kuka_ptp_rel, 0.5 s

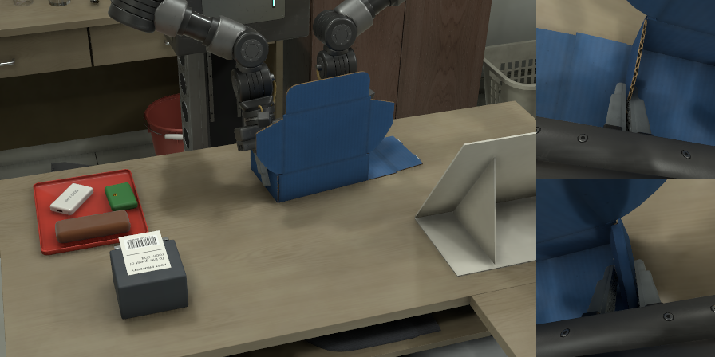R joints 107 13 -119 101 -58 -16 -6, 610 -101 32, 47 5 -88, 5 -100 -3, 23. L joints 105 11 -117 106 -66 -20 7, 579 101 23, 47 2 -88, 4 -100 0, 3. Torso joints 610. Base. Camera 2052 -632 1045, -79 28 -55, 34 94 0

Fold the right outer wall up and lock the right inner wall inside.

R: PTP_REL {A1 0.31, A2 0.41, A3 -0.04, A4 0.43, A5 -0.41, A6 0.07, A7 0.05}
R: GRIP(8.5)
L: GRIP(3.0)
